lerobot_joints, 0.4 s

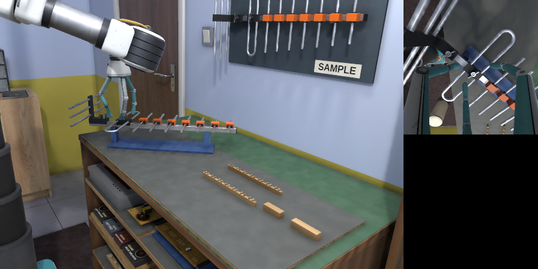R joints 66 27 -84 120 68 -96 124, 441 8 127, 0 0 -100, 84 -55 0, 75, tips 0 -39 199, 44 36 200, -36 3 196. Torso joints 486. Base. Camera -57 -1120 453, 58 75 -32, 79 -61 2
{"j1.pos": 65.6, "j2.pos": 26.6, "j3.pos": -84.2, "j4.pos": 119.9, "j5.pos": 68.1, "j6.pos": -96.1, "j7.pos": 124.1, "grip.pos": 43, "thumb_x.pos": 0.0, "thumb_y.pos": -39.0, "thumb_z.pos": 199.4, "index_x.pos": 43.8, "index_y.pos": 36.5, "index_z.pos": 199.5, "middle_x.pos": -35.9, "middle_y.pos": 2.7, "middle_z.pos": 196.4, "t1.pos": 486.0, "forward.pos": 0.0, "left.pos": 0.0, "turn_left.pos": 0.0}

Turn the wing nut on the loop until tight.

{"j1.pos": 68.4, "j2.pos": 27.3, "j3.pos": -84.4, "j4.pos": 120.8, "j5.pos": 71.1, "j6.pos": -95.9, "j7.pos": 109.9, "grip.pos": 40, "thumb_x.pos": 0.0, "thumb_y.pos": -41.6, "thumb_z.pos": 199.4, "index_x.pos": 35.5, "index_y.pos": 20.5, "index_z.pos": 199.5, "middle_x.pos": -36.0, "middle_y.pos": 21.0, "middle_z.pos": 199.7, "t1.pos": 486.1, "forward.pos": -0.2, "left.pos": 0.3, "turn_left.pos": 0.0}
